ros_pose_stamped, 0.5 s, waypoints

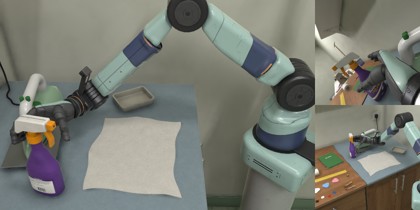R 331 619 137, -80 59 -5, 57 79 22, 96, tips 15 -12 123, 21 106 124, 4 106 125, -13 107 122, -28 104 102. Camera -288 812 635, 60 -56 -57, -68 -73 0
pose: {position: {x: 0.3311, y: 0.6188, z: 0.1370}, orientation: {x: -0.149, y: -0.709, z: -0.286, w: 0.628}}
gripper: {position: 0.0960}
thumb: {thumb_x: 0.0150, thumb_y: -0.0121, thumb_z: 0.1231}
index: {index_x: 0.0211, index_y: 0.1057, index_z: 0.1242}
middle: {middle_x: 0.0040, middle_y: 0.1063, middle_z: 0.1253}
ring: {ring_x: -0.0125, ring_y: 0.1067, ring_z: 0.1216}
little: {little_x: -0.0281, little_y: 0.1044, little_z: 0.1022}

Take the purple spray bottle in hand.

pose: {position: {x: 0.2802, y: 0.6522, z: 0.1370}, orientation: {x: -0.120, y: -0.715, z: -0.260, w: 0.638}}
thumb: {thumb_x: 0.0149, thumb_y: -0.0120, thumb_z: 0.1231}
index: {index_x: 0.0211, index_y: 0.1056, index_z: 0.1242}
